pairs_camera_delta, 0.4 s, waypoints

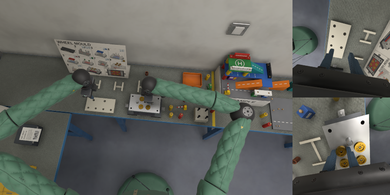R 16 9 1224, 0 37 93, -11 92 -37, 29. L -317 -24 1158, 1 35 94, 10 -93 35, 42. Base. Camera 1248, 0 -35 -94

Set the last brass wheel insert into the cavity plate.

R: position x=+0 y=+2 z=+3 rotation rx=+1.2 ry=+0.1 rz=-0.1 grip=-29 | L: position x=+0 y=+0 z=+0 rotation rx=+0.0 ry=-0.1 rz=+0.0 | base forward=+0 left=+0 turn_left=+0.0
